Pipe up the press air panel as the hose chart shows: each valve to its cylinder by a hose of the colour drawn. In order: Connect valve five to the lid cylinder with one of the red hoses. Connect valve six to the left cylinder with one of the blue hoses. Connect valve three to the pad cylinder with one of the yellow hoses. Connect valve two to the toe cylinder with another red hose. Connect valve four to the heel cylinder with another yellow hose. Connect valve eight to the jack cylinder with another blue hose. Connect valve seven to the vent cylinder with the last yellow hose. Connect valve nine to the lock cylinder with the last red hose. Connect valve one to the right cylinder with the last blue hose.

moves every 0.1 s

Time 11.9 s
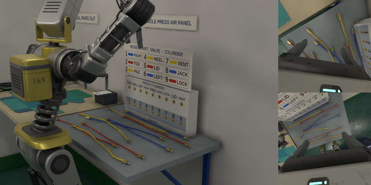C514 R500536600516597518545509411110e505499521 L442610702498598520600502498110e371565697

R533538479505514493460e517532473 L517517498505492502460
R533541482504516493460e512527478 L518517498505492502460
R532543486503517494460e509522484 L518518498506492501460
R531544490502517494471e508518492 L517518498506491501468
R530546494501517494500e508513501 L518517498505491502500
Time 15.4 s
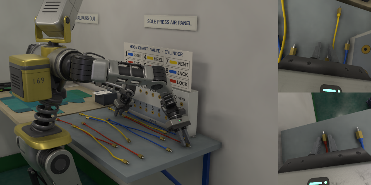C514 R560650597536581453421500439024e521564568 L471650707464581546579500561024e423582679

hold
hold
R501502500 L506501502
R501501500 L512499503
L517498500500501500500
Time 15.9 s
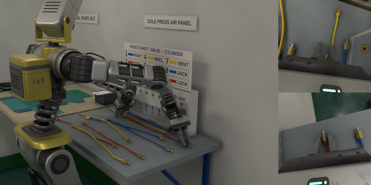C514 R560650597536581453421500439023e521563568 L473650707464581546579500561024e425581677

L517498494
L516499488
L514500484
L512501484
L510501487
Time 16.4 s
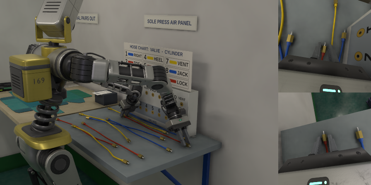C514 R560650597536581453421500439023e521563568 L480649701464581547579500561024e432581670

L506502492
L503502496
hold
L501501499
R500501500500500500477 L501501499500500500476
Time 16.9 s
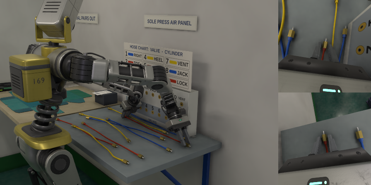C514 R560650597536581453421500439023e521563568 L482650699464581547579500561024e434581668

hold
hold
hold
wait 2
R500492500500498500500 L501490499500502500500
R500483500500496500500 L501478498500504499500
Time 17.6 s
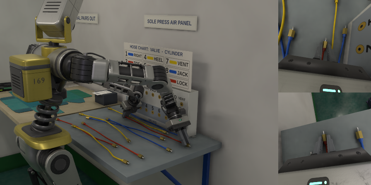C514 R560649597536581453421500438015e521562567 L482649698464581547580500560015e434581669

R499476501500494500500 L502464498499508499500
R497474503500492501500e507483485 L504457495499512499500
R496474506500488501500e507485484 L507455493499515499500
R495476508500485501500e505483488 L508457491499517498500e490475519
R492479511500484500500 L508464490499519498500
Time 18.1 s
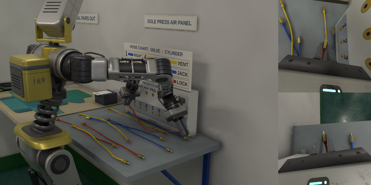C514 R558636599544581461434499425015e525553560 L485627695479582553592498540015e427571681

R490481513499483500500 L509471489500519499500
R488484514499482501500 L510479488500519499500
R488484515499481501500 L510483488500519499500
R486485516500481501500 L510488487499519499500
R485486517500481501500 L510493487499519499500
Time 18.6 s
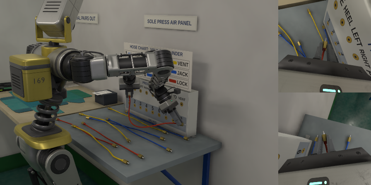C514 R552627607553581477463498407015e526545558 L490616689500583556600496505015e423564685

R486486517499481501500 L510498486500519500500
R486486518499481500500 L511501485500518500500
R485487518500481500500 L511504485500518500500
R485487518500481500500 L511507485500518500500
R485487517500481500500 L510510485500518500500
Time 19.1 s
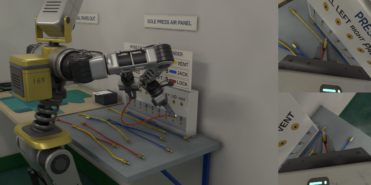C514 R544620617558581496497497400015e525540557 L495617681519583553596496472015e422563686

R486486517500480500500 L511511484500518500500
R487487517501480500500 L511513484501517500500
R487487516501481500500 L512515483501517500500
R488488516501481500500 L513516484501518500500
R489488516501481500500 L514518484501518500500
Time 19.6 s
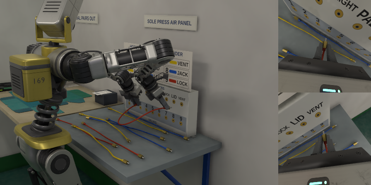C514 R537612626556581518533498406015e525535554 L501624672535582545582497442015e423565686

R491490516501481501500 L516520485502518500500
R495492516501481501500 L517522486502518501500
R501499515501484500500 L517522492502515501500
R506505514501489500500 L517521498501511500500
R508505511501494500500e499500504 L513513503
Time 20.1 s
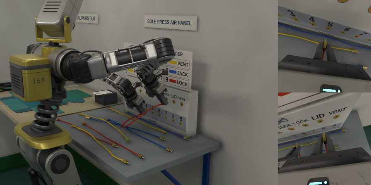C514 R536610634547581535560500420015e525534552 L510635667546581537562500422015e426569682

R507502507e499499503 L509504505
R504499504 L505500504
R502500501 L502499502500500500500
hold
hold
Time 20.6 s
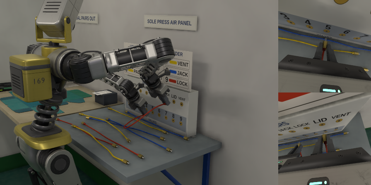C514 R538611636547581536561500421015e525534553 L513637668546581536561500421015e427570681

R500500500 L500500501
hold
hold
R504499503499500501500 L503499504500501500500
R508499506 L507498508
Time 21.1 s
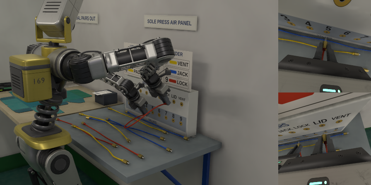C514 R540611637546581536561500421015e525534553 L514636670547581536560500420015e427570681

R509499507 L509498509500501500500
R508500506 L508499507
R507500506 L507499506
R506500505 L507499505
R506499505 L506500505
